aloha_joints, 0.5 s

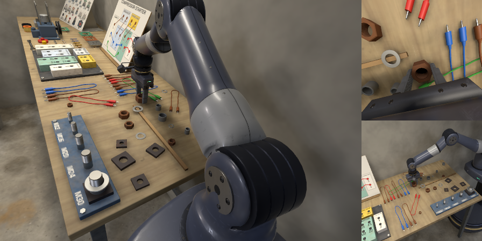R joints 18 70 43 0 66 -104, 662 -191 20, 1 0 -100, 100 -7 1, 46. Torso joints 550. Base. Camera 14 225 483, 55 -59 -59, -65 -75 15
[0.308, 1.224, 0.758, 0.001, 1.148, -1.812, 0.41, 0.550, 0.000, 0.000, 0.000]

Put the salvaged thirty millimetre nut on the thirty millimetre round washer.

[0.258, 1.017, 1.062, 0.003, 1.051, -2.027, 0.32, 0.550, 0.000, 0.000, 0.000]
